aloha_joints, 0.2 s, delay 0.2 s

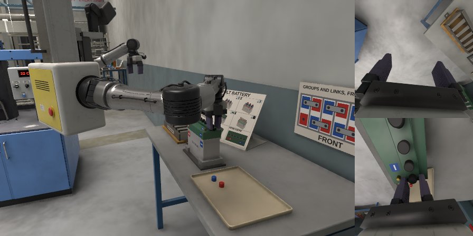R joints 66 92 -63 116 91 -92 -37, 371 -505 185, 0 0 -100, 87 -49 0, 25. L joints 100 39 -71 88 97 -115 52, 548 232 368, 0 0 -100, 0 -100 0, 94. Torso joints 280. Base. Camera -394 -1015 477, 70 66 -27, 68 -74 -3
[1.738, 0.676, -1.241, 1.540, 1.700, -2.006, 0.914, 1.00, 1.155, 1.599, -1.107, 2.018, 1.597, -1.609, -0.639, 0.26, 0.280, 0.000, 0.000, 0.000]

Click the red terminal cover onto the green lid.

[1.737, 0.677, -1.241, 1.542, 1.700, -2.006, 0.915, 1.00, 1.180, 1.627, -1.067, 2.019, 1.635, -1.664, -0.557, 0.33, 0.280, 0.000, 0.000, 0.000]
